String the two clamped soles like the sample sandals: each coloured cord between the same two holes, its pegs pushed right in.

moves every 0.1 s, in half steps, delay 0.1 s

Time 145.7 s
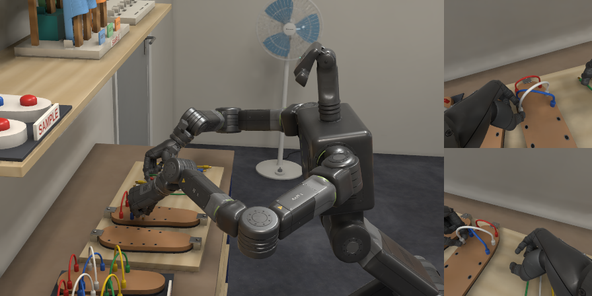C521 R454704702495588453401500511010t515529624i515565626m506543574r490540566l479539559e513683792 L449709659497591541600502503000t515465624i516443625m507456567r491460559l479460553e527680581

Lm500500497r499499498l500499498
hold
hold
L504504499t502477491i504521491m500499499r500498500
L504508499t503472487i505527486r500498500l500499500
L504512499t503471487
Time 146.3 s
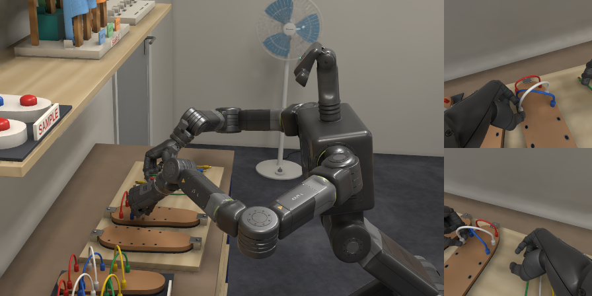C521 R455704702495588453401500511010t515529624i515565626m506543574r490540566l479539559e513683792 L449709659497591541600502503000t516465624i516443625m507456563r490459556l478459551e527680581

L504516499i505528486r500499499e502500498
L504514499
L503514496
L504514497
hold
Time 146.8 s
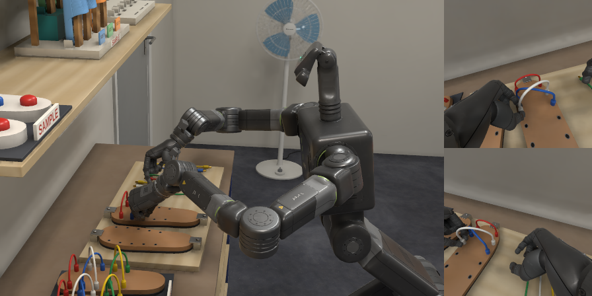C521 R455704702495588453401500511010t515529624i515565626m506543574r490540566l479539559e513683792 L450710659497591541600502503000t516463623i517443625m507455563r490457556l478458551e527680580

L506512499
hold
L506512501
L504512503
L502506502
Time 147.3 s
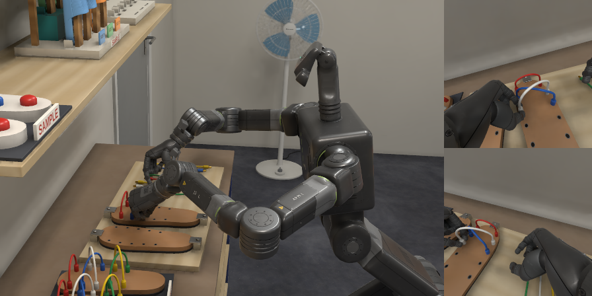C521 R455704702495588453401501511010t515529624i515565626m506543574r490540566l479539559e513683792 L450711659497591541600502503000t516463623i517443625m507455563r490457556l478458551e527680580

L500502500
hold
L502502500
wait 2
Lt502486495i502515494
Lt501500500i500501500
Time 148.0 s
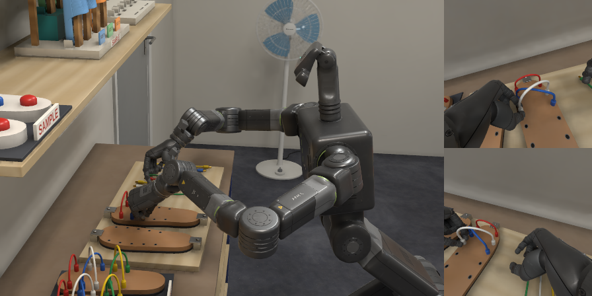C521 R455704701495588453401500511010t515529624i515565626m506543574r490540566l479539559e513683792 L449710659497591541600502503000t515464623i517443625m507455563r490457556l478458551e527680581

Lt500501500i500499500
Lt500501500i500498500
Lt500501500i500498500
Lt500502500
hold
